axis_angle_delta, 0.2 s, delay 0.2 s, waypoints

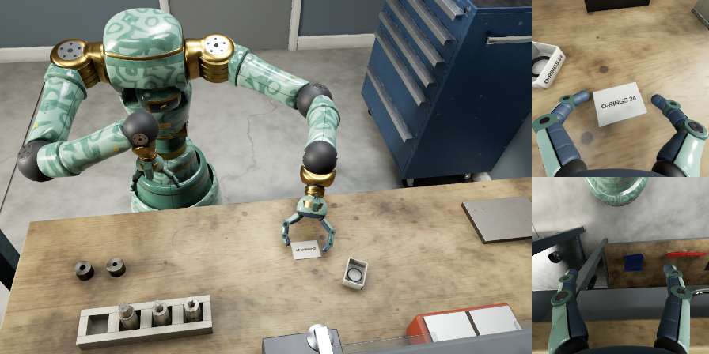R 358 6 870, 0 0 -100, 0 100 0, 83, tips 0 -50 96, 0 49 97. L 582 299 915, 74 -25 -62, -32 -95 0, 60, tips 0 36 90, 0 -35 91. Camera 987 134 1585, -66 13 -74, 15 99 4

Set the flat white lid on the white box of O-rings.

right position: 0.0 0.0 0.0
left position: 0.0 0.1 -1.4; rotation: -0.28 -0.64 -0.71 1.1; gripper: 5.9; thumb: 0.0 0.0 0.0; index: 0.0 0.0 0.0
